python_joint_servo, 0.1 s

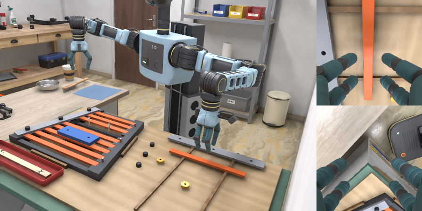R joints 111 64 -93 118 -74 100 75, 401 -240 198, 0 0 -100, -94 34 0, 60, tips 19 -38 131, 19 38 131, -19 37 131, -19 -38 131. L joints 99 118 -93 107 -93 96 15, 263 574 99, -1 0 -100, 91 42 0, 32, tips 18 24 131, 19 -24 131, -19 -24 131, -19 24 131. Torso joints 659. Base. Camera 906 1178 587, -54 -75 -38, -82 57 4
right.servo_j([1.940, 1.118, -1.617, 2.062, -1.293, 1.743, 1.312])
right.gripper.move(0.060)
right.move_thumb(0.019, -0.038, 0.131)
right.move_index(0.019, 0.038, 0.131)
right.move_middle(-0.019, 0.037, 0.131)
right.move_ring(-0.019, -0.038, 0.131)
left.servo_j([1.728, 2.053, -1.624, 1.874, -1.617, 1.678, 0.253])
left.gripper.move(0.032)
left.move_thumb(0.018, 0.024, 0.131)
left.move_index(0.019, -0.024, 0.131)
left.move_middle(-0.019, -0.024, 0.131)
left.move_ring(-0.019, 0.024, 0.131)
torso.move(0.659)
base.move(0.000, 0.000, 0.000)

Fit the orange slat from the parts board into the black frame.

right.servo_j([1.940, 1.119, -1.617, 2.062, -1.293, 1.742, 1.311])
right.move_index(0.019, 0.038, 0.132)
right.move_middle(-0.019, 0.038, 0.131)
left.servo_j([1.728, 2.051, -1.624, 1.875, -1.618, 1.679, 0.255])
base.move(0.000, 0.000, 0.008)
